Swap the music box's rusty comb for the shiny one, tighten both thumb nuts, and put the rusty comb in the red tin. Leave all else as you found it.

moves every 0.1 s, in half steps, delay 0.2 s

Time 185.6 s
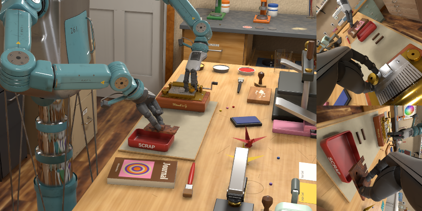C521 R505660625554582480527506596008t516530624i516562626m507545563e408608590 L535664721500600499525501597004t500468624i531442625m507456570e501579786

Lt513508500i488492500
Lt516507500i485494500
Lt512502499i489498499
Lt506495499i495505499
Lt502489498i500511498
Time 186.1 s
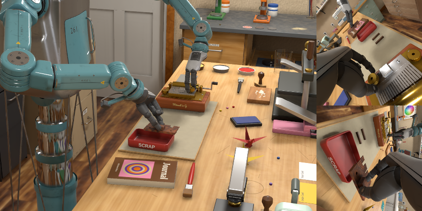C521 R505660625554582480527506596008t516530624i516562626m507545563e408608590 L535664721500600499525501597016t513476625i518433625m507456570e501579786

Lt501487498i502513498
Lt498489498
Lt497489497i502511497
Lt496489497i503511497
Lt496488497i504512496
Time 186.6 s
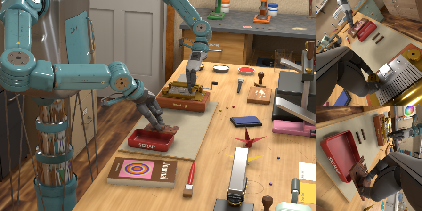C521 R505660625554582480527506596008t516530624i516562626m507545563e408608590 L535664721500600499525501597010t516472624i516437625m507456570e501579786

Lt496487497i505512496
Lt496486498i504513497
Lt497485498i503513497
Lt499485498i501513497
Lt501485498i500513496
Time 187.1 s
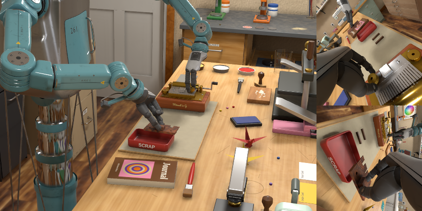C521 R505660625554582480527506596008t516530624i516562626m507545563e408608590 L535664721500600499525501597008t507470624i524439626m507456570e501579786

Lt496498500i503501500
Lt495500500i505498500
Lt497502500i503497500
Lt502505500i498494500
Lt510508500i491492500
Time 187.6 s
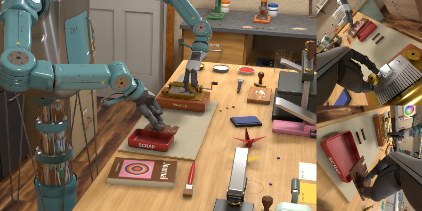C521 R505660625554582480527506596008t516530624i516562626m507545563e408608590 L535664721500600499525501597004t499467624i531441625m507456570e501579786

Lt515508500i485493500
Lt514504499i487497499
Lt509498499i493503499
Lt504491498i499509498
Lt501487498i501513498
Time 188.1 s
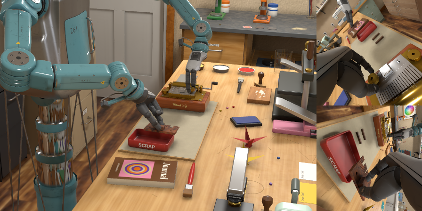C521 R505660625554582480527506596008t516530624i516562626m507545563e408608590 L535664721500600499525501597016t515475624i516433625m507456570e501579786

Lt498489498i502512498
Lt497489498
Lt497489497i503511497
Lt497488497i504511496
Lt496487497i504512496
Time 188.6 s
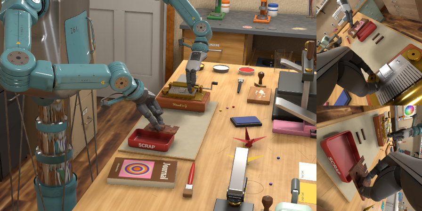C521 R505660625554582480527506596008t516530624i516562626m507545563e408608590 L535664721500600499525501597010t515472624i516437625m507456570e501579786

Lt496486497i504512496
Lt497485498i504513497
Lt498485498i502513497
Lt500485498i500513497
Lt497497500i503502500
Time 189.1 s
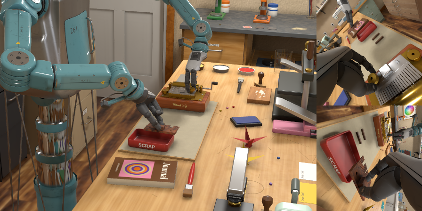C521 R505660625554582480527506596008t516530624i516562626m507545563e408608590 L535664721500600499525501597006t506469624i525440625m507456570e501579786

Lt496500500i505499500
Lt496501500
Lt499504500i500496500
Lt506507500i493493500
Lt513508500i487492500
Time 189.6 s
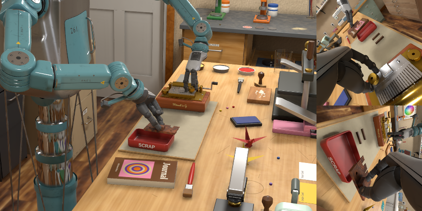C521 R505660625554582480527506596008t516530624i516562626m507545563e408608590 L535664721500600499525501597004t499468624i531441625m507456570e501579786

Lt516506500i486494500
Lt512501499i491500499
Lt506494499i497507499
Lt501488498i500512498
Lt500487498i501512498
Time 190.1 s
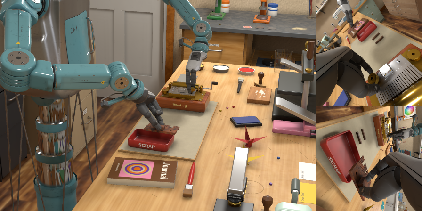C521 R505660625554582480527506596008t516530624i516562626m507545563e408608590 L535664721500600499525501597015t516475624i516433625m507456570e501579786

Lt497489497
Li503511497
Lt496488497i504512496
Lt496488497i505512496
Lt496486497i505512496
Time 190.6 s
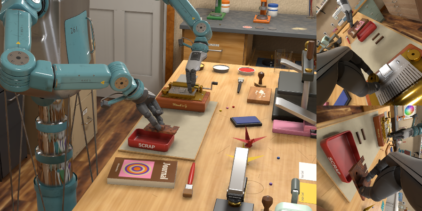C521 R505660625554582480527506596008t516530624i516562626m507545563e408608590 L535664721500600499525501597010t515472624i516437626m507456570e501579786

Lt497485498i504513497
Lt498485498
Lt499485498i500513497
Li499513496
Rt499514496 Lt495498500i504501500
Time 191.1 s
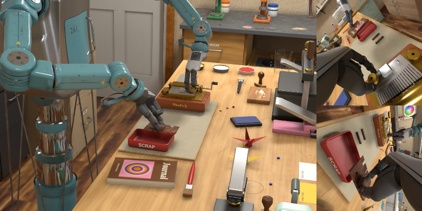C521 R505660625554582480527506596008t516530624i516562626m507545563e408608590 L535664721500600499525501597005t505469624i526440626m507456570e501579786

Lt495501500i505498500
Lt498503500i503496500
Lt504506500i497493500
Rt502515496 Lt511508500i489492500
Lt516507500i485493500
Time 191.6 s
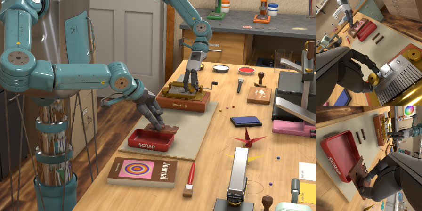C521 R505660625554582480527505596008t514530624i516562626m507545563e408608590 L535664721500600499525501597005t499468624i531440625m507456570e501579786

Lt513503499i488498499
Lt507497499i494504499
Lt502490498i499510498
Lt501487498i501513498
Lt498489498i502512498
